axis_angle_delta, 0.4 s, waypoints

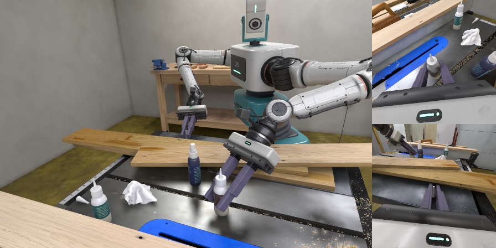R 416 170 23, 33 88 -33, 93 -37 -7, 12. L 394 602 42, 69 32 -64, 42 -91 0, 35. Camera 491 1056 424, -8 -93 -37, -99 12 -8

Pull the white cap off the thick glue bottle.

right position: 0.0 0.0 0.0; rotation: -0.08 -0.02 -1.00 0.4; gripper: 3.6
left position: 0.0 0.0 -0.1; gripper: 6.4
